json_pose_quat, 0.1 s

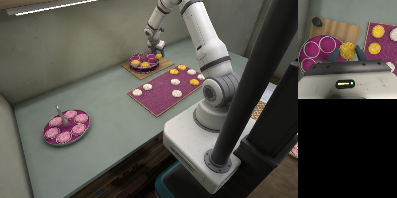R 658 -193 910, 14 -40 -91, -95 -32 0, 52. Base. Camera -183 499 1469, 61 -42 -67, -60 -80 -4
{"arm": {"position": [0.658, -0.193, 0.910], "rotation": [0.124, 0.793, -0.570, 0.176], "gripper": 0.052}, "base": [0.000, 0.000, 0.000]}

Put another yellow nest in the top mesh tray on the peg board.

{"arm": {"position": [0.712, -0.188, 0.920], "rotation": [0.119, 0.806, -0.551, 0.180], "gripper": 0.050}}
